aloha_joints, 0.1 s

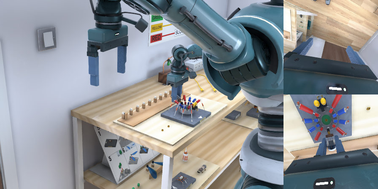R joints 45 62 -62 97 -111 80 -140, 427 -351 78, -1 0 -100, 14 99 0, 26. L joints -28 126 41 119 121 -81 47, 370 265 372, 0 0 -100, 0 100 0, 110. Torso joints 480. Base. Camera -93 944 647, 44 -82 -37, -87 -49 3
[-0.497, 2.202, 0.710, 2.071, 2.105, -1.410, 0.826, 1.00, 0.781, 1.077, -1.081, 1.700, -1.941, 1.400, -2.437, 0.24, 0.480, 0.000, 0.000, 0.000]

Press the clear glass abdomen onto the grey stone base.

[-0.498, 2.203, 0.711, 2.070, 2.106, -1.410, 0.826, 1.00, 0.775, 1.073, -1.084, 1.692, -1.946, 1.391, -2.439, 0.00, 0.480, 0.000, 0.000, 0.000]
